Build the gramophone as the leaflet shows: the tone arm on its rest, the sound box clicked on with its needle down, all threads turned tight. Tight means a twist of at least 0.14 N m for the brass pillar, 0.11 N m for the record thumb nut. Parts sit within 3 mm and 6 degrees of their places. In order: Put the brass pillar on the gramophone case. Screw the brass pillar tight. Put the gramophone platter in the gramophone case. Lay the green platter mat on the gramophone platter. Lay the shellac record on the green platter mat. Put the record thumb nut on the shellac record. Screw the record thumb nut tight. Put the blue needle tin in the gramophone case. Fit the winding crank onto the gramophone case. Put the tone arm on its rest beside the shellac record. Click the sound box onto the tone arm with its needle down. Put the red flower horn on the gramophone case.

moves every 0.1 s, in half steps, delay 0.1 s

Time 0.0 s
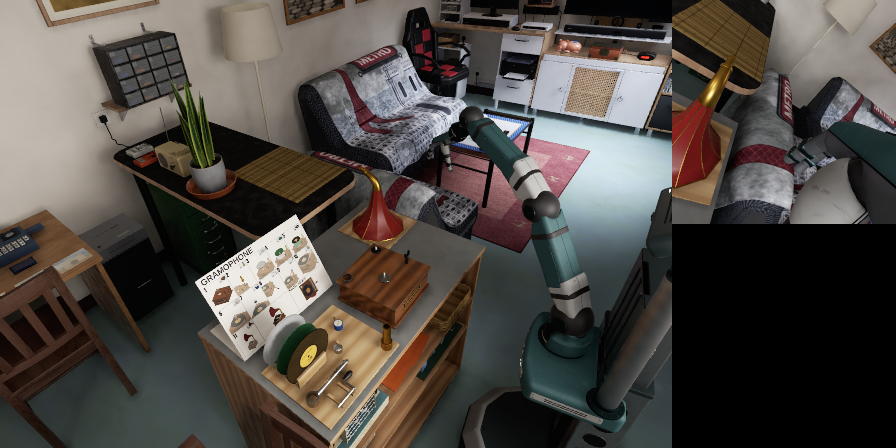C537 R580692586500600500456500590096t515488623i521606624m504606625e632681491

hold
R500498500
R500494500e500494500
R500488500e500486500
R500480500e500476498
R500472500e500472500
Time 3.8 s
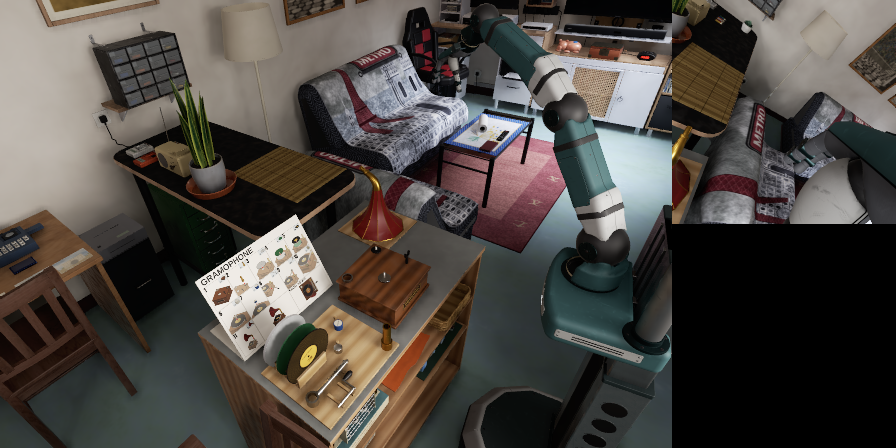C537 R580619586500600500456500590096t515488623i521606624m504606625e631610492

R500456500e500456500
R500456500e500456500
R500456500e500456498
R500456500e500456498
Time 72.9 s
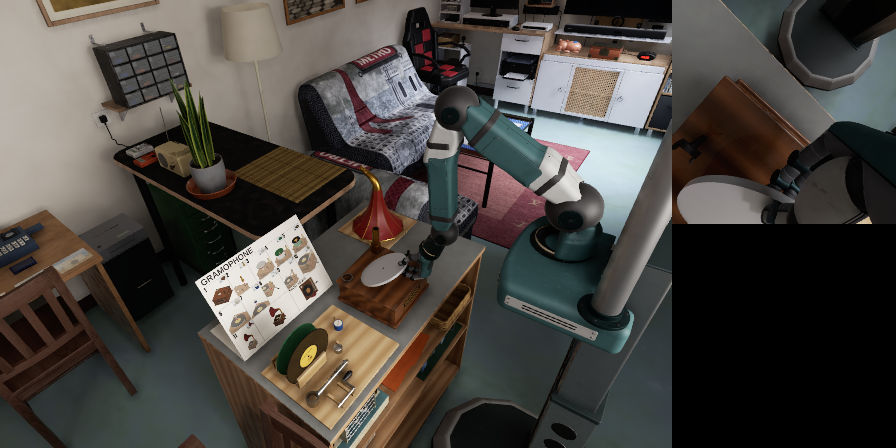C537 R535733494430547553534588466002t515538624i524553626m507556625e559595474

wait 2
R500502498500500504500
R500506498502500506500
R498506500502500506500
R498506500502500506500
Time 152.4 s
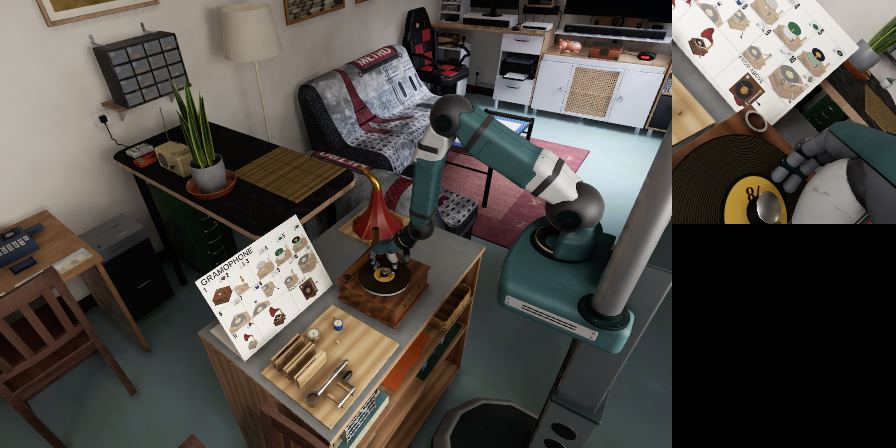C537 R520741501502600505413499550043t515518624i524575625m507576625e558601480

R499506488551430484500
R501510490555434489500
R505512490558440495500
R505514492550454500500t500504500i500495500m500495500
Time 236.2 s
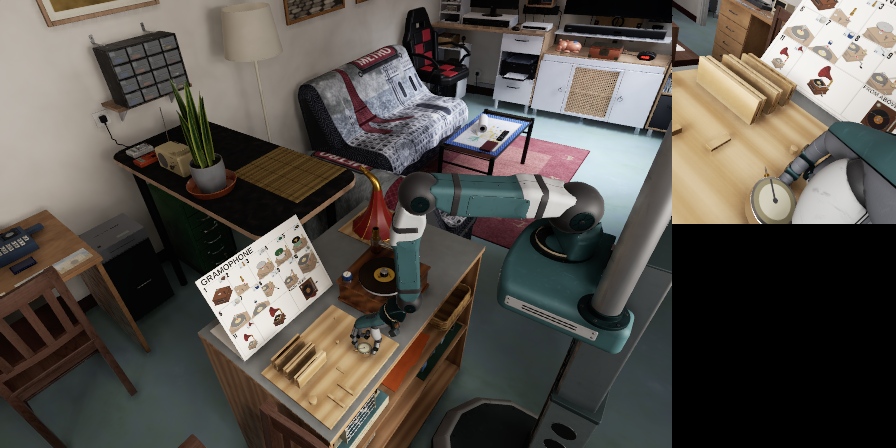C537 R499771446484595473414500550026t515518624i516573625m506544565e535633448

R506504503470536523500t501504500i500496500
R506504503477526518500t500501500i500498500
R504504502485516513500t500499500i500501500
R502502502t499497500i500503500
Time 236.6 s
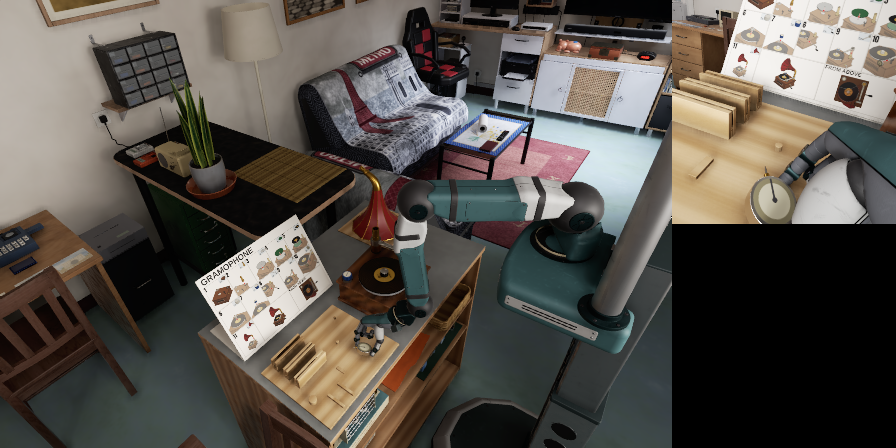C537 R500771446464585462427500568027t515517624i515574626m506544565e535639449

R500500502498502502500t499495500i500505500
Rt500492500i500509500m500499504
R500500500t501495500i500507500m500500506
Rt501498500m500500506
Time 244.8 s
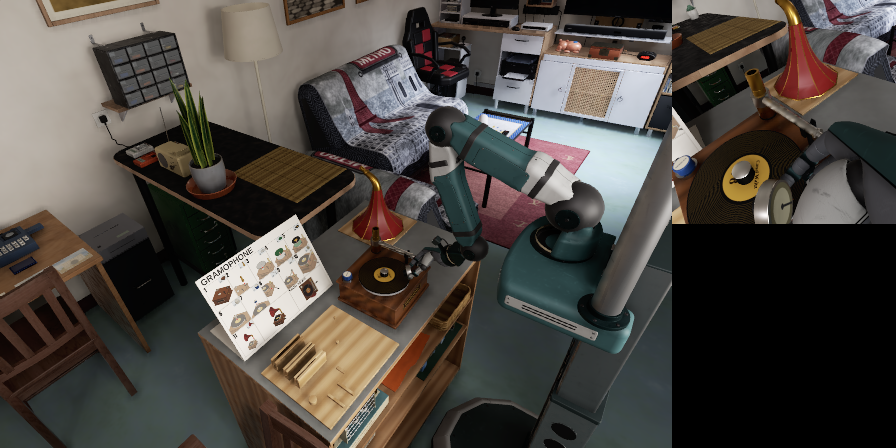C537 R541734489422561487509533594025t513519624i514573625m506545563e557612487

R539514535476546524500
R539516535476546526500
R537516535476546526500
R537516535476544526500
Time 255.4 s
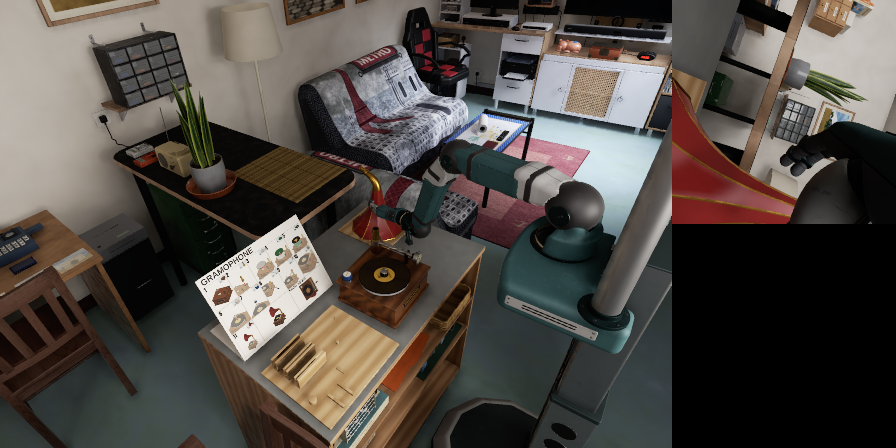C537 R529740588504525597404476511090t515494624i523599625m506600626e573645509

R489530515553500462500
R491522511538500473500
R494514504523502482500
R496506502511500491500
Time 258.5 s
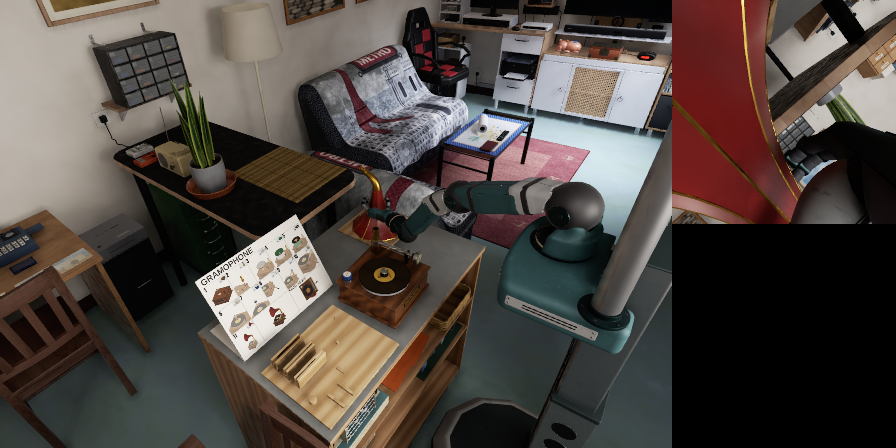C537 R524743605508488599400500508061t515509624i524584625m506586626e578676503

Rt500504500i500501500m500495500
Rt500499500i500501500m500495500
Rm500495500
Rt501500500m500499500
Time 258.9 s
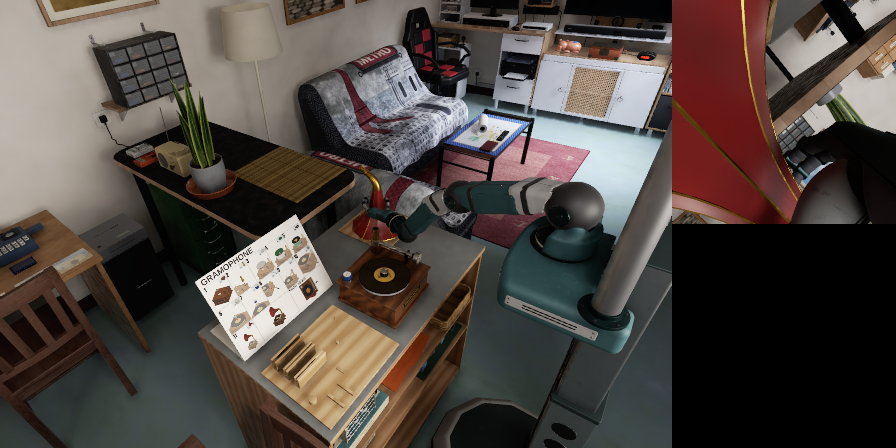C537 R524743605508488599400500508056t515511624i524584625m506580626e578676503

Rt501514499i499493500m500494499
Rt502528495i499486499m500487496
Rt503537490i498481497m500482494
hold
Rt503537490i499480497m500480494
R500502500
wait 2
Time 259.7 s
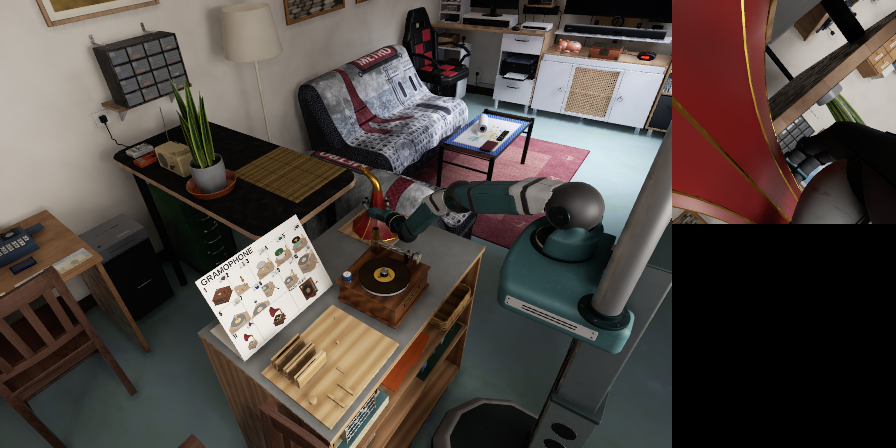C537 R524743605508488599400500508050t515514624i524581625m507578625e578676503

R500492500
R500482500
R498462500498500498500
R500444498494500499500
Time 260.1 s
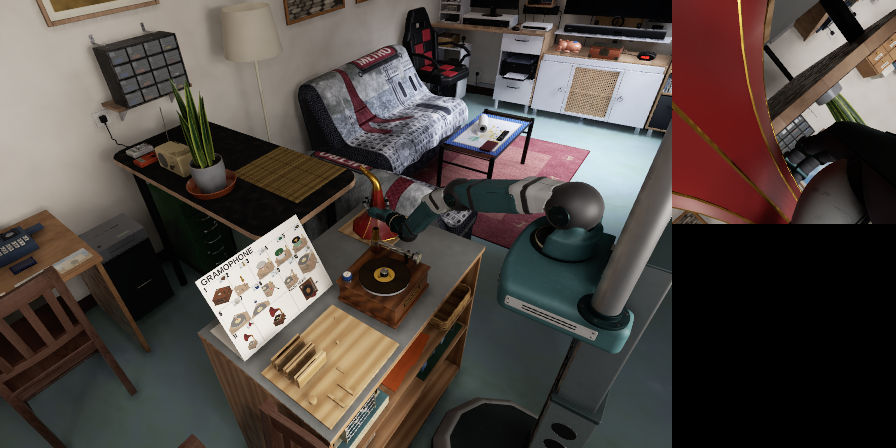C537 R524741605508488599400500508050t516514624i525581625m507578625e577673504

R500430496488500497500
R501424492481500494500
R501408488473500492500
R503396486467500491500
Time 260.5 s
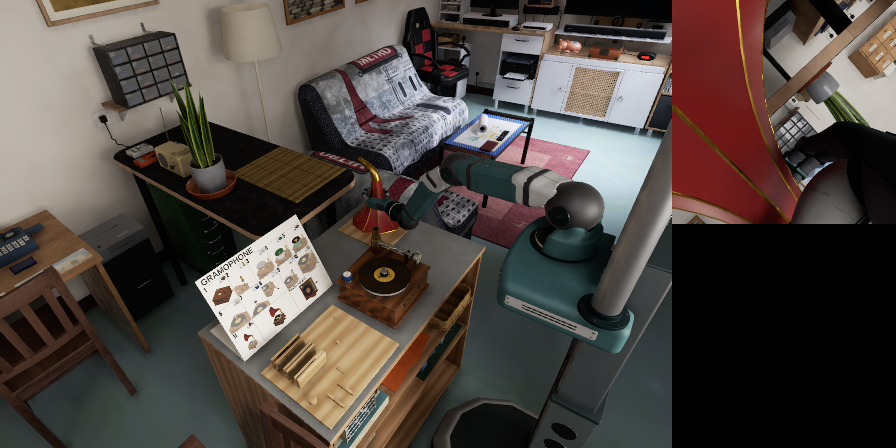C537 R523729603508496600400504508050t516514624i525581625m507578625e574651509

R503388484465500489500
R503386484463502487500
R501386486463502489500
R501388484463502489500
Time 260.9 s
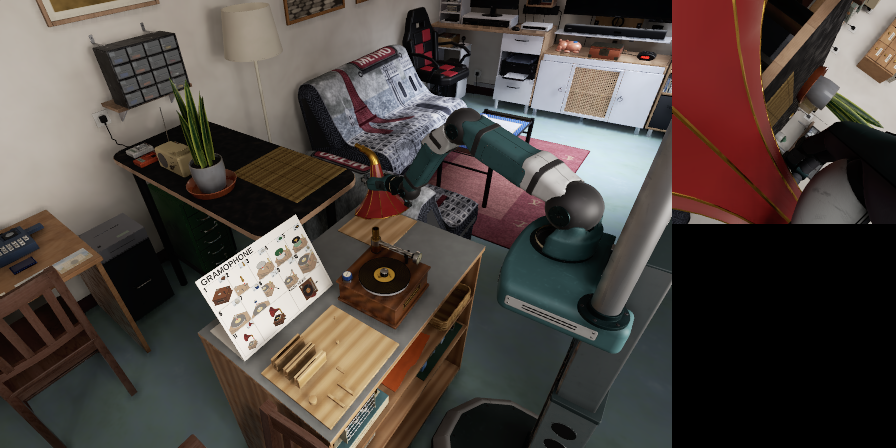C537 R523708599508520598401513505050t516514624i525581625m507578625e575618506

R501394482463502487500
R500402478463504487500
R500424470463504487500
R499446460463502485500
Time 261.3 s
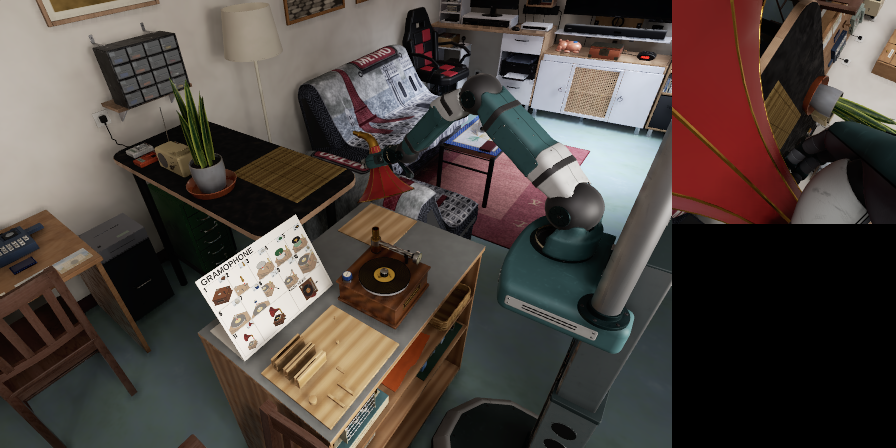C537 R523688595512543589403523502050t516514624i525581625m507578625e580595496

R498470450463502485500
R497486444465502485500
R497496440465502485500
R497496440464502483500
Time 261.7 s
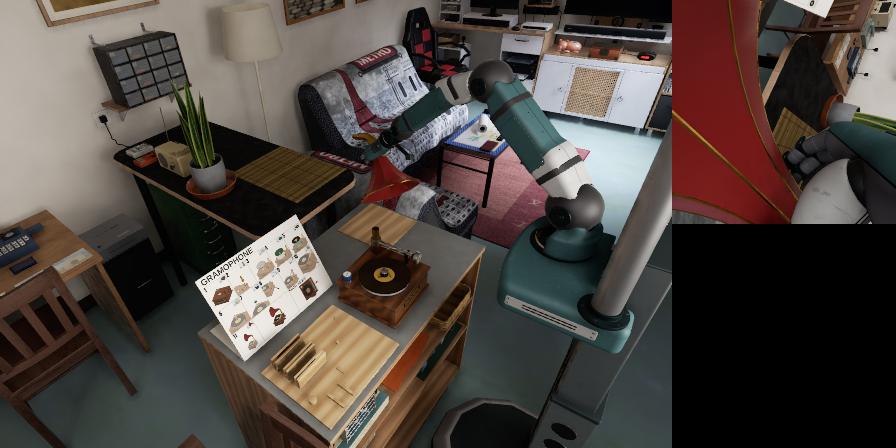C537 R523682585519563575406533497050t516514624i525581625m507578625e582587490

R497498440464504481500
R497500440464504481500
R495498438466504481500
R495500438466504479500
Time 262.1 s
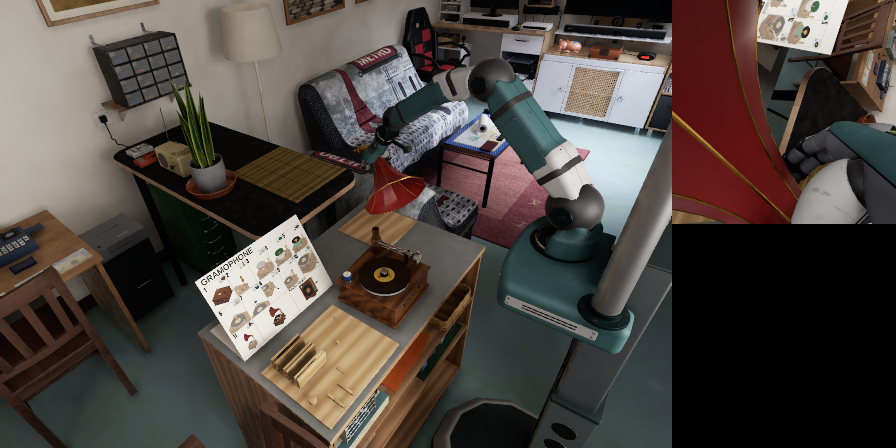C537 R523683572529577557410543489050t516514624i525581625m507578625e580585487

R495502438468502479500
R495502440468502477500t504537490m498481495
R495502440468504477500
R495502438470504474500
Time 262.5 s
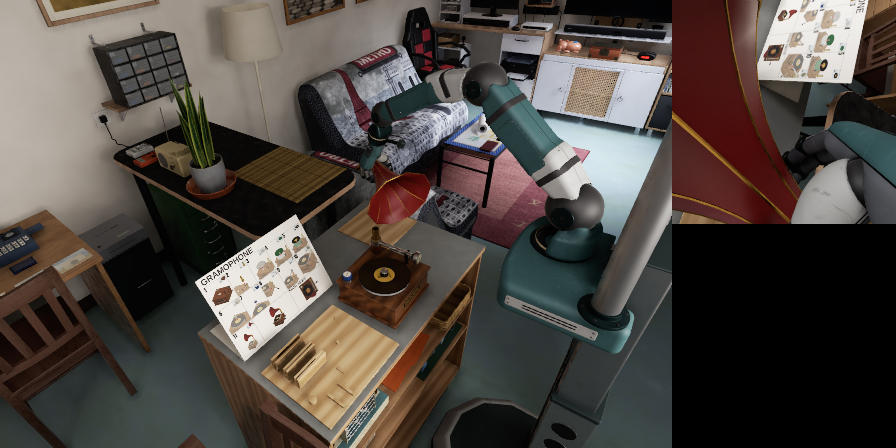C537 R523684558542582539417552480050t516514624i525581625m507578625e576588487

R495504438472504474500
R495504438472502472500
R495506438472502472500
R495506438473502470500
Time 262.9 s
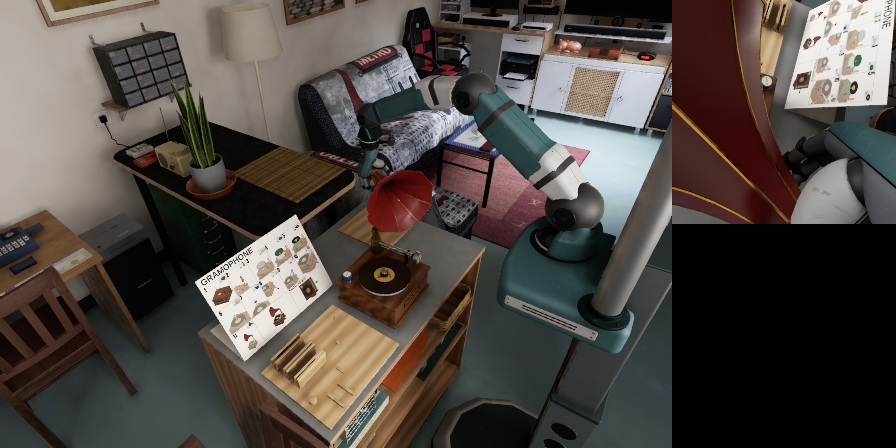C537 R523684545557579521427561470050t517514624i524581625m506577625e571593487

R497506440475502470500t501538489m500482495
R497506440475502470500
R497508444480502472500
R498508450482500473500
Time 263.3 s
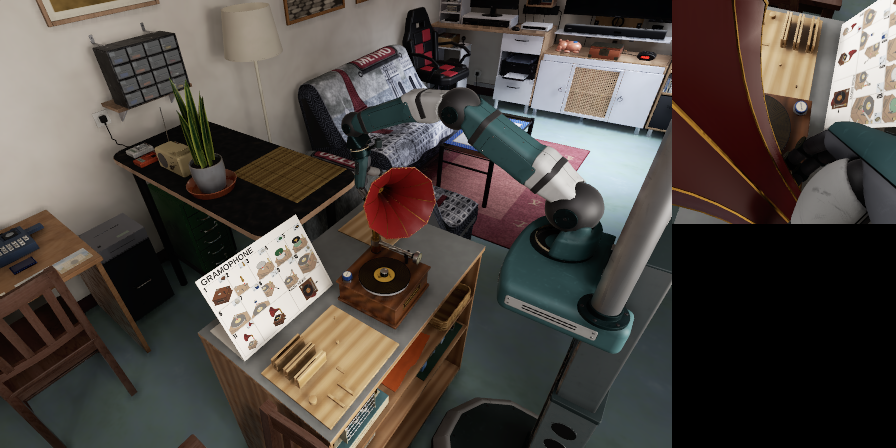C537 R522685531573568507440568459050t516514624i524581625m506577625e563602487

R497510458486498479500
R495514466491498487500
R492518477496496494500
R491518483498496498500
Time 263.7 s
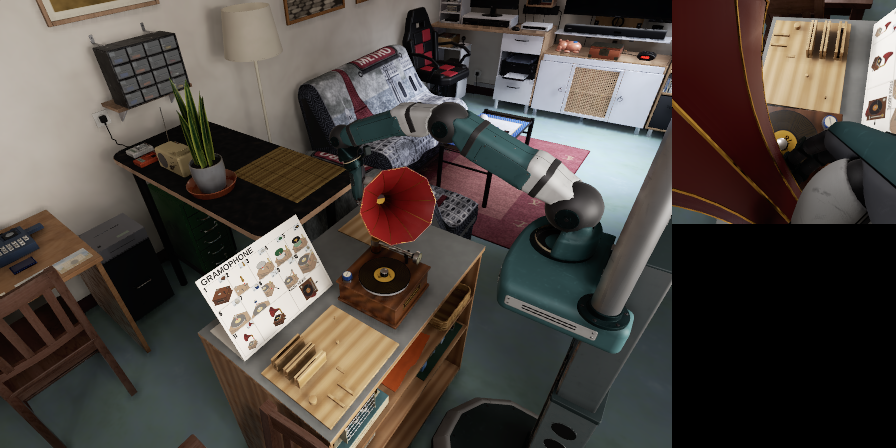C537 R521687522582557501451572451050t516514624i524581626m506578626e558609486

R493512491
hold
hold
hold
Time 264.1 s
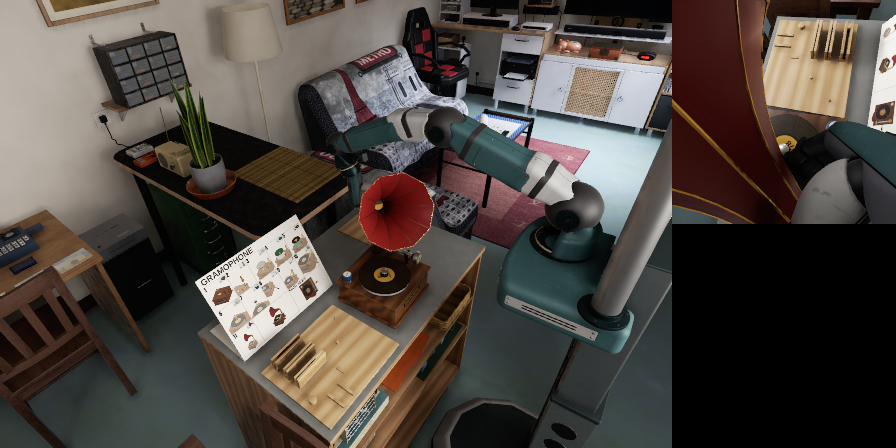C537 R520690519583556502452572450050t516514624i524581626m506578626e556611485

hold
R502504502498498498500
R502508502496498498500
R502512504496498496500
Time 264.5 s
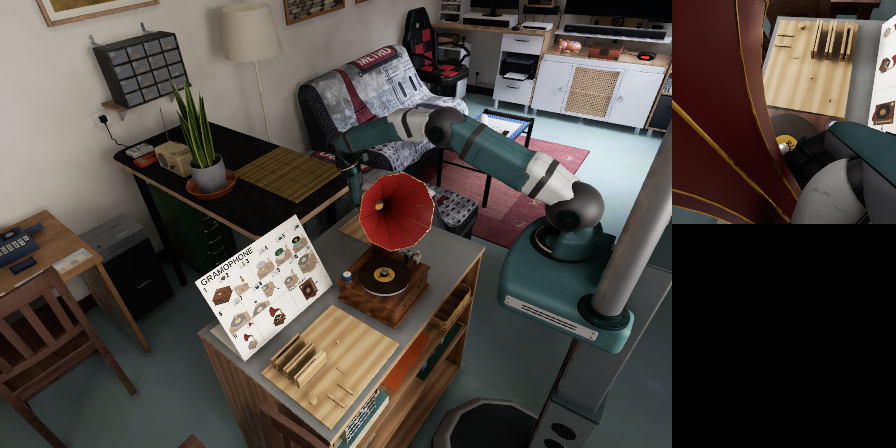C537 R520690519583556503453572449050t516514624i524581626m506578626e556611485

R500510504496498498500
R500506502496498498500t501537490
R500500500
hold
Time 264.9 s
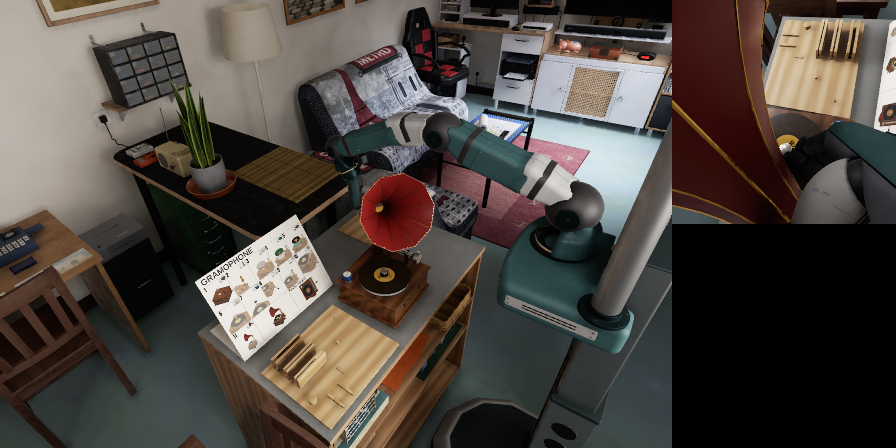C537 R520693520584555502455571447050t516514624i524581626m506578626e555615486

hold
R502500500
R502502502
R502506502
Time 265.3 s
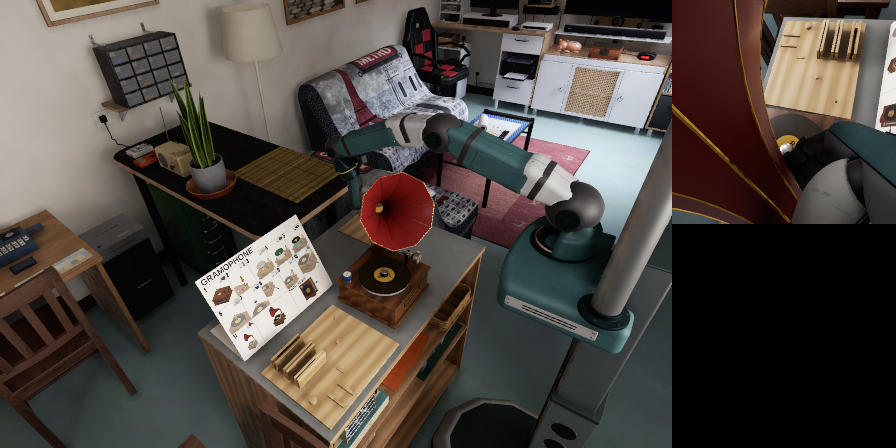C537 R520693520584555502455571447050t515514624i524581626m506578626e555615486

R500508500
R500508500
R500508500
R502506500
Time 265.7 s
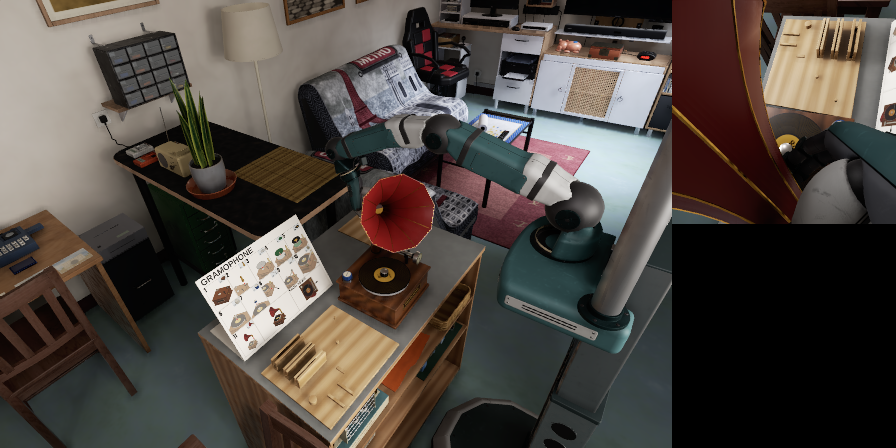C537 R520694520584555502455571447050t515514624i524581626m506578626e555616486

R502504502
hold
hold
hold
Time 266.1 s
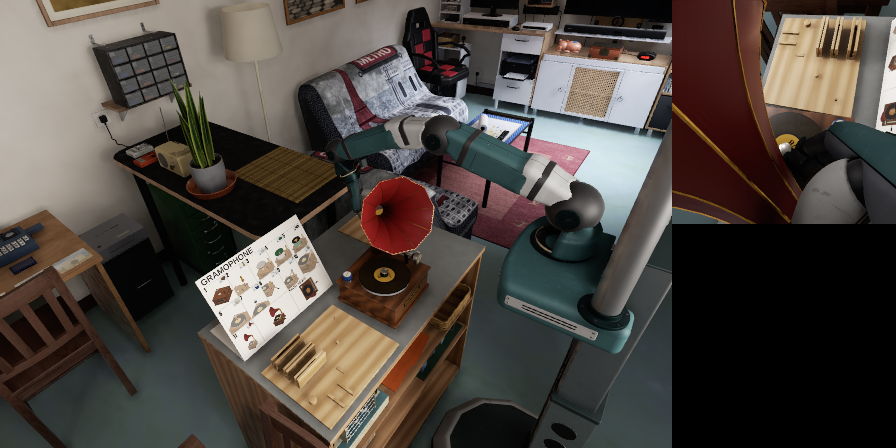C537 R520695520584555502455572447050t515514624i524581626m506578626e555617486

hold
hold
R504498502
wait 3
R502502502
R502506502
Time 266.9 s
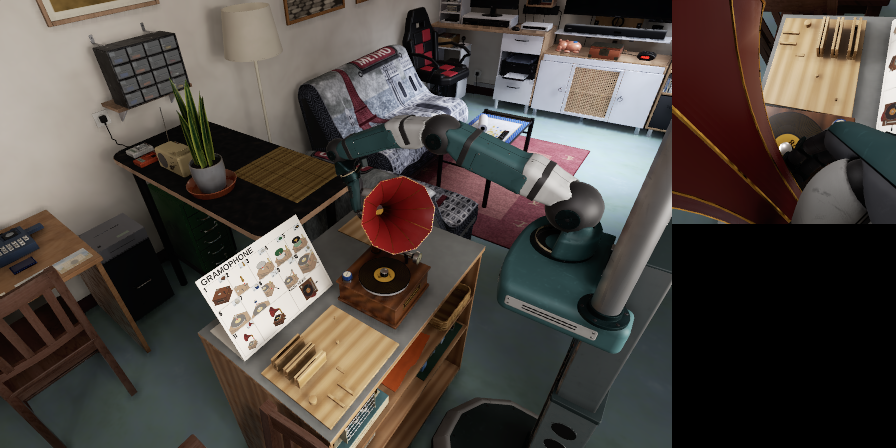C537 R520695520584555502455571447050t515514624i524581626m506578626e555616487

R502512502
R502518502
R502520502
R502520502
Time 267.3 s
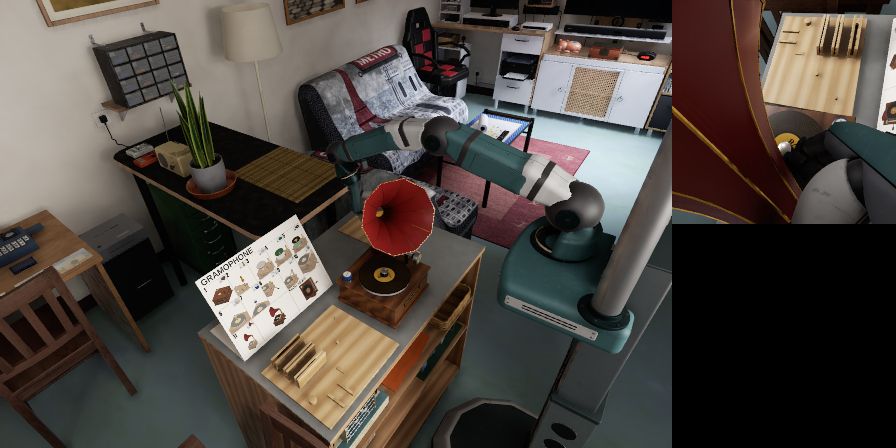C537 R520698520584555502455571447050t515514624i524581626m506578626e555618487

R502516502
R502510502
hold
hold
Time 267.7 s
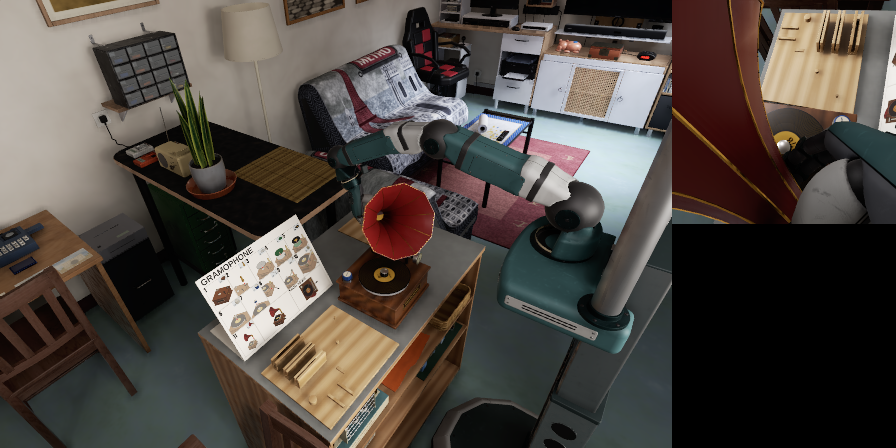C537 R520701520584555502455571447050t515514624i524581626m506578626e554620487

hold
R502502500500502500500t501530493i499485498m500486497
R502504498502504500500t500523496i499489499m500490498
R502504496504506500500t499517497i499491499m500492498
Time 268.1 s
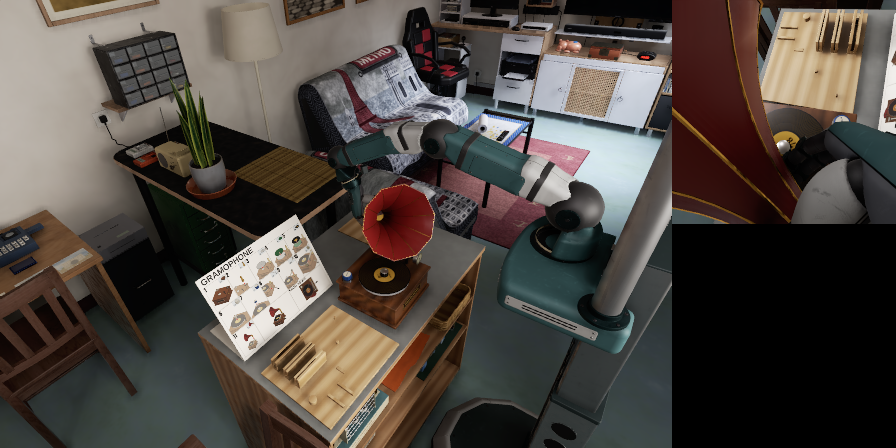C537 R521702520584555502454572447051t516514624i524581626m506578626e554620487

R502504498t499513498i500493499m500494499
R502502500t499511498i500494499m500495499
R502502502500502500500t499510499i500495499m500496499
Rt499509500i500496500
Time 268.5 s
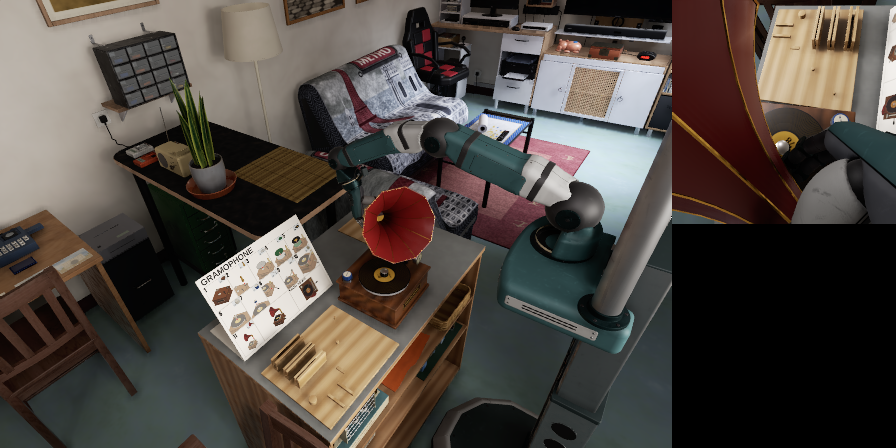C537 R521702519584555501453573450052t515513624i524581625m506578626e554618487

Rt499508500i500497500m500497500
Rt499506500i500498500m500498500
Rt500502500i500499500m500499500
Rt500499500i500501500m500501500
Rt500497500i500503500m500503500
Rt500495500i500505500m500505500
Rt500484500i500515500m500518500
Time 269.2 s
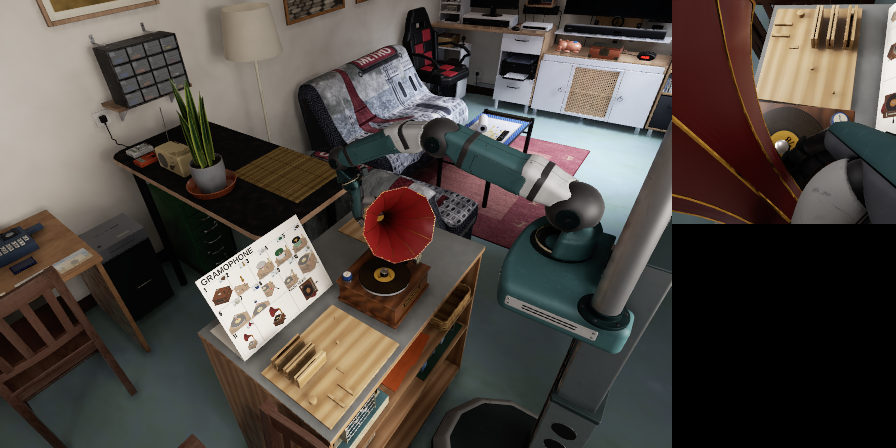C537 R521702519584554501453573450057t515510625i525584625m506580626e554619487

Rt500486500
Rt500491499
hold
Ri499500500
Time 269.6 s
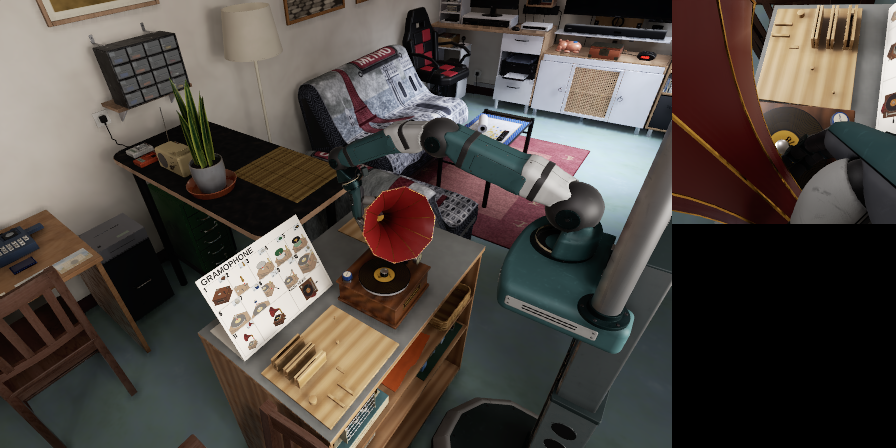C537 R521702519584554500453573450086t515496624i525598625m507597626e554619487

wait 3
R496496500
R492490501500500502500
R484480503502498502500
R476470504502498504500
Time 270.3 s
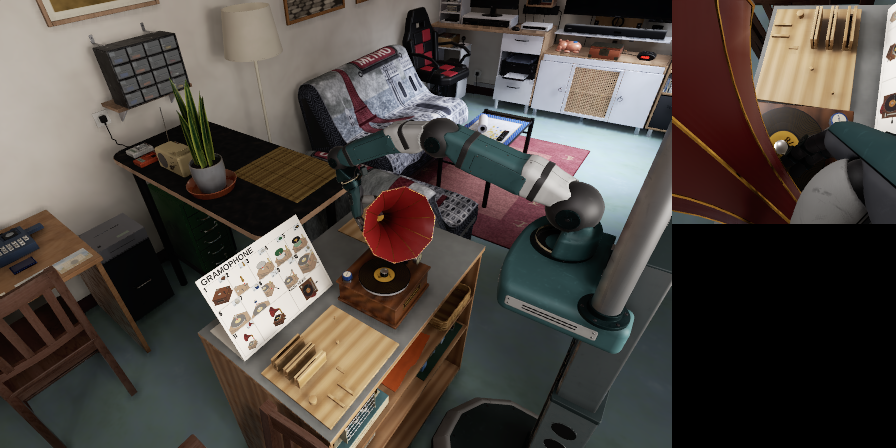C537 R520702519584555501453573450087t515496624i524598625m507597626e554619487

R472462506502498504500
R473458510504498506500
R490458519507502511500
R510458527511506515500
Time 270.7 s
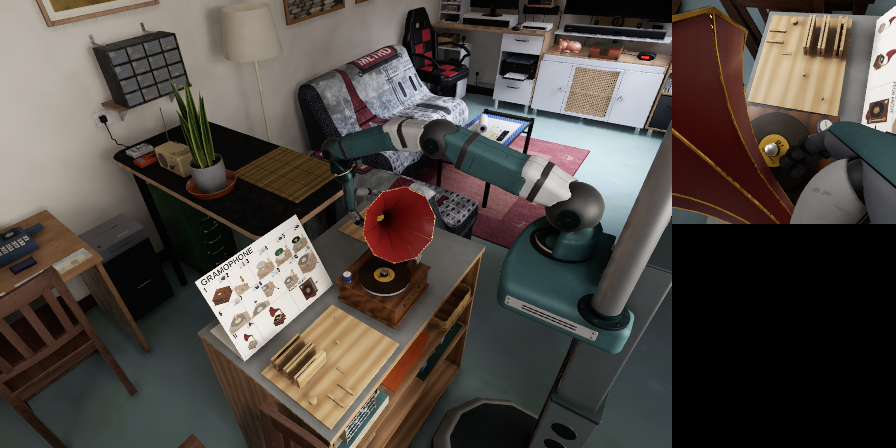C537 R515694521582557503451573451087t515496624i524598625m507597626e553619486

R535458537516510521500
R554460546520514524500
R564460551522516526500
R568462551522518526500
